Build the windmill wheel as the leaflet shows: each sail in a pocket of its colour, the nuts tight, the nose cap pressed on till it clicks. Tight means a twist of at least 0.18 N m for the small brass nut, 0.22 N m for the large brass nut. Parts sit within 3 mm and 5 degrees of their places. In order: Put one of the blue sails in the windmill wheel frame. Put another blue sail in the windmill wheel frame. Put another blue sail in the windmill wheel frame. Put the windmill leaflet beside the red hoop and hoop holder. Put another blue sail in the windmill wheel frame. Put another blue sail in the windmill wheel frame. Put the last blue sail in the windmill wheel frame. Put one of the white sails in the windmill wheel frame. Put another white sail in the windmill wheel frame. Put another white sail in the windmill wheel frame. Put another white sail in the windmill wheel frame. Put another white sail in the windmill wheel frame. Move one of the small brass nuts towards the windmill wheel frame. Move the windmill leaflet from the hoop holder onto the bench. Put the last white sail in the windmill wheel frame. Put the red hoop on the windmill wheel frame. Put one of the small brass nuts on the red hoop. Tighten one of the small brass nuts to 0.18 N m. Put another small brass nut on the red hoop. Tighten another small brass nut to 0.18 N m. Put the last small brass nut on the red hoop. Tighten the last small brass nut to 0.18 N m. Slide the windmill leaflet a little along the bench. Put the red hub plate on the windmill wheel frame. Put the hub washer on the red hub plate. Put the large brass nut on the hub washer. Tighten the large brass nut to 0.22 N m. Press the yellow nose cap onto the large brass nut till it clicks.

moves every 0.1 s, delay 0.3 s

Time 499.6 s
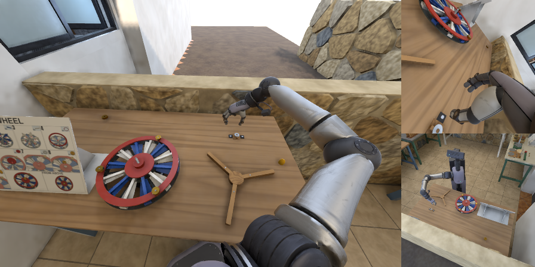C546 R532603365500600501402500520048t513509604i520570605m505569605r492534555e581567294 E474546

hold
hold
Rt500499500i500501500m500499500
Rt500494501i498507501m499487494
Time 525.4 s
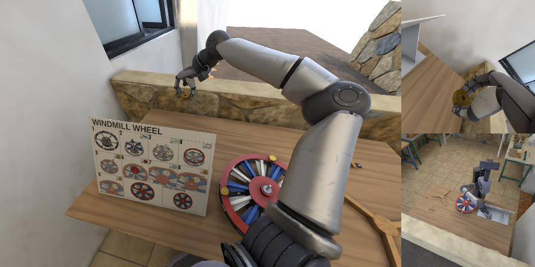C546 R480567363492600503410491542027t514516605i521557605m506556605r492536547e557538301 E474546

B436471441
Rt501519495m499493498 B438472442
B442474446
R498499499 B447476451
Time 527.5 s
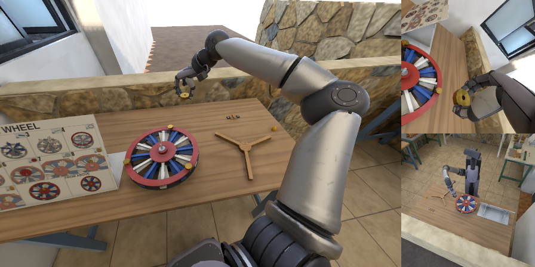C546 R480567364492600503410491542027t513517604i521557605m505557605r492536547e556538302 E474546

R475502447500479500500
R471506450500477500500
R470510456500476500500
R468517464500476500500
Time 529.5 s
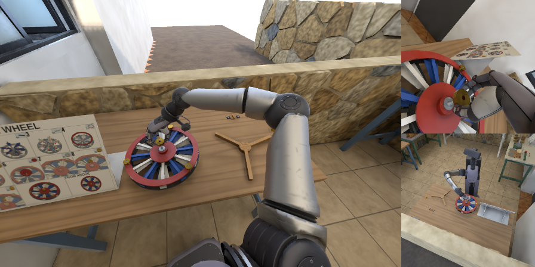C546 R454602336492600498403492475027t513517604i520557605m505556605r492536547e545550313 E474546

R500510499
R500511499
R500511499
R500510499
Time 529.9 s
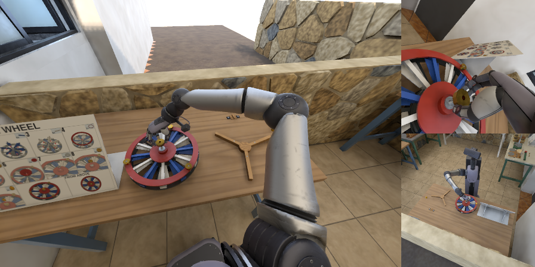C546 R454604336493600499403493475027t513517604i520557605m505556605r492536547e545551313 E474546

R500509499
hold
hold
hold
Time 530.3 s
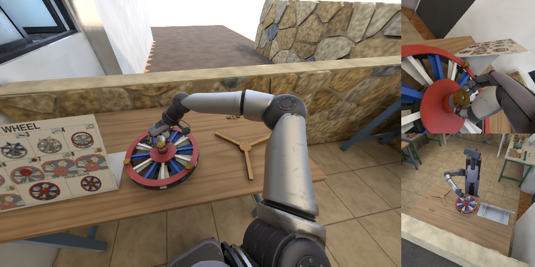C546 R454608336493600499403493475027t513517604i520557605m505557605r492536547e545552314 E474546

hold
R500499499500501500500t500513497i498491498m501494498
Rt500504499i499497499m500498499
Rt500499500i500501500m500501500
Rt500498500i500502500m499502500
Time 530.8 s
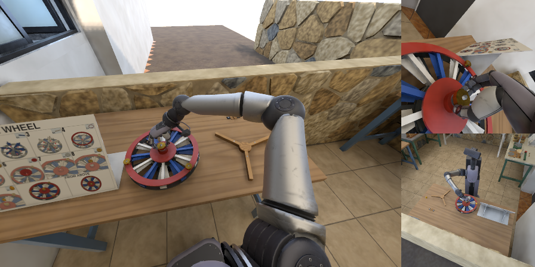C546 R454609336493600499403493475027t513517604i520557605m505557605r492536547e545552314 E474546

Rt500497500i500503500m500503500
R500500499500500499500t500496500i500504500m500504500
R499500498501500496500t500492500i500510500m500511500r500499504
R499500498502497493500t500495500m500509500
R499500498502482494500r500499504
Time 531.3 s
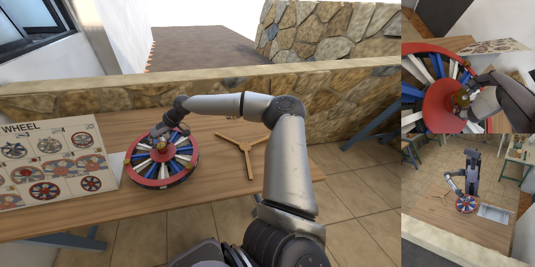C546 R454609336493600498403493476033t512514604i520561606m505560605r492536547e545552314 E474546

R499499498502464496500i500502500m501502500r500499505
R499500499500451499500
R499499499500445500500
R499499498499444500500r500500502
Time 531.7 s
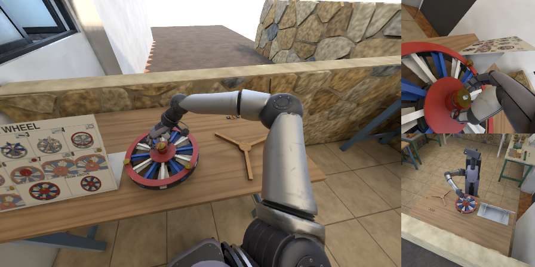C546 R455609336500600500406500467048t512509604i520570606m505569606r492535551e540553315 E474546

R499499498500446500500
R499499498500461500500
hold
hold
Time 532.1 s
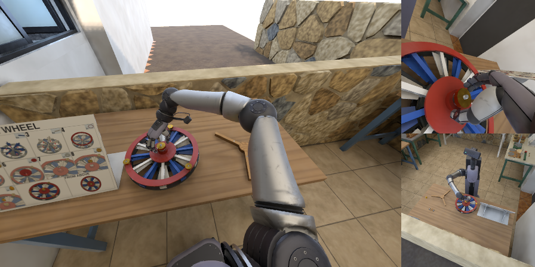C546 R455609336500600500442500419048t512509604i520570606m506570606r492534555e526559318 E474546

R501499498500498500500
hold
hold
hold
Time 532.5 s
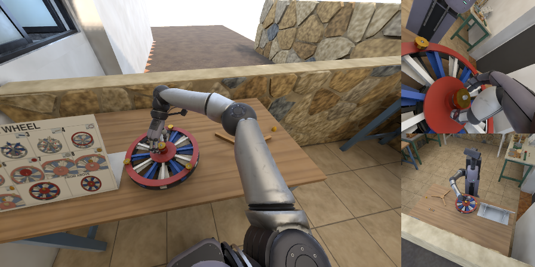C546 R455609336500600500465500406048t512509604i520570606m506570606r492534556e520560318 E474546

Re501506502
Re503511503
Re503518505
Re504518504
Rt500506501i500496500m500495500e502518504
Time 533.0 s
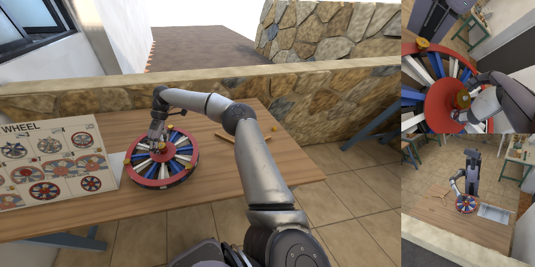C546 R455609336500600500465500406048t512509604i520570606m506570606r492534556e521560318 E474546

R500500499
Rt500505500i500495500m500495500
Rt500504500i500495500m500494500
Rt500505500i500494500m500494500
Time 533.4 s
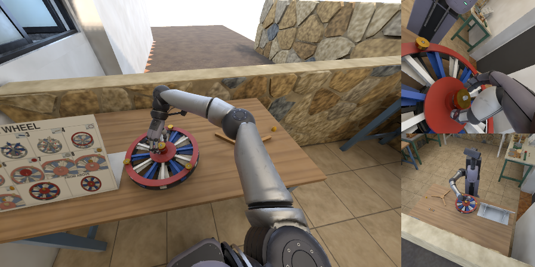C546 R455609336500600500465500406044t512511605i520568606m506567606r492534556e522567319 E474546

Rt500504500i500494500m500494500
Rt500505500i500494500
Rt500500499i500493499m500499499
R499499499500505500500t501506499i499497499m500496499
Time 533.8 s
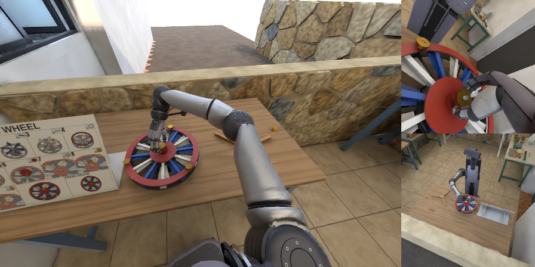C546 R455610336500600500465500406032t512517605i520562606m506561606r492534556e522567319 E474546

R499499500500524500500t501512497i499495498m500493497r500500498
R500499500500545500500t502519495i499493498m499491497
R500499500500560500500t502519495i499492498m499491497r500500497e556491497
R501499499500567500500i499491498
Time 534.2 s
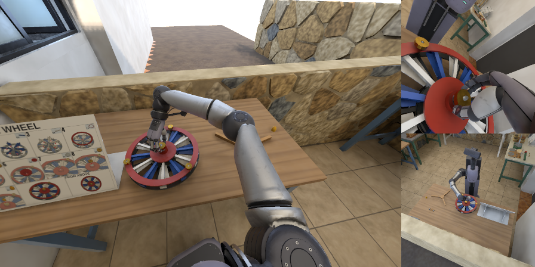C546 R455610336500600500463500407030t512517605i520559605m506560606r492534556e522567319 E474546

R500499499500569500500r500500498e551482489
R500498499500569501500r500500498
R500498498500565501500t503516496i498490498r500500498
R500498498500561502500
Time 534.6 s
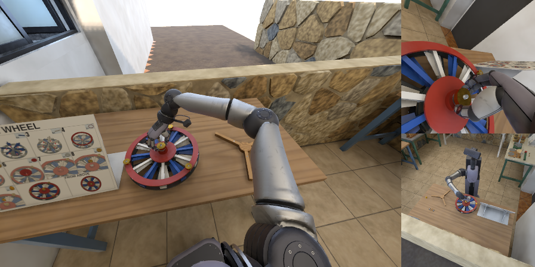C546 R455610336501600500414501449027t511519604i521559605m505559605r492534553e537564319 E474546

R500499498500558501500r500500498
R499499498500556501500
R500499498500557500500e475454481
R500499499500561500500t504517496r500501498
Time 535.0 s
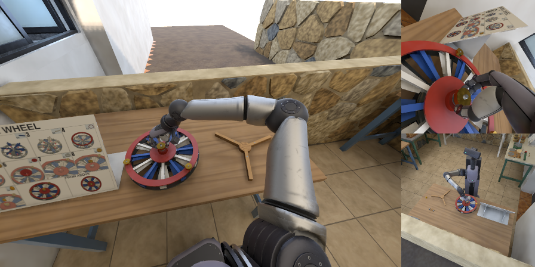C546 R455610336501600500402501519026t511519604i521559605m505558605r492534551e547554314 E474546

R500499499501565500500
R500499499501568500500
R500499499502569500500
R499499500501570499500r499501499
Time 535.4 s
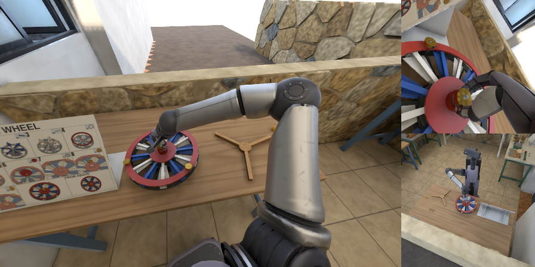C546 R455610336500600498434502575026t511519604i521559605m505558605r492535548e541539308 E474546

R499499500501570499500
R499499499501570499500e442507491
R500499499501569499500
R500499499501569499500
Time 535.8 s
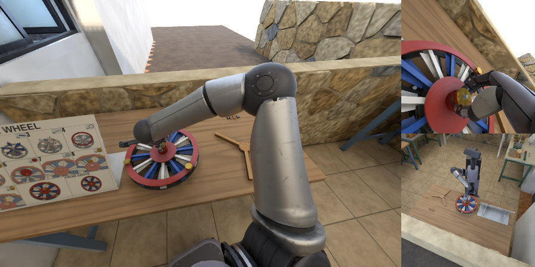C546 R455610336499600499506501600027t512519604i520558605m505558605r491536547e523531303 E474546

R500499499500569499500e457526500
R500499499500569499500m501494498
R500500499500569499500e461528497
R500499500500569499500e463527494
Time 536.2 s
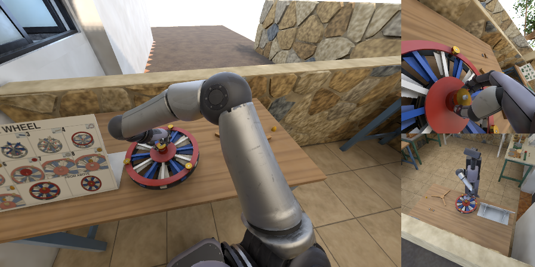C546 R455610336499600500581501559027t511518604i520558605m505557605r491536547e502536300 E474546

R499499499500563499500
R499499500500543500500
R500499500500522500500t506519495
hold
